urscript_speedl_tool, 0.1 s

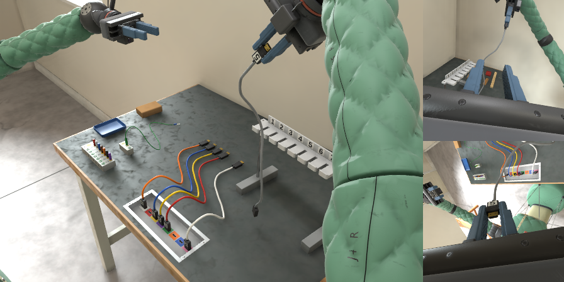R 97 249 632, -46 78 42, 51 62 -60, 20. L -160 305 893, 79 0 -61, -61 0 -79, 32. Camera 818, 0 58 81, 100 0 0

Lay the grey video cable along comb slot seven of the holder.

speedl(in_tool([0.040, 0.139, 0.118, -0.70, 0.08, 0.14]), a=5) # right
rq_move(255) # right
speedl(in_tool([-0.003, -0.005, 0.003, 0.00, 0.00, 0.00]), a=5) # left
rq_move(181) # left
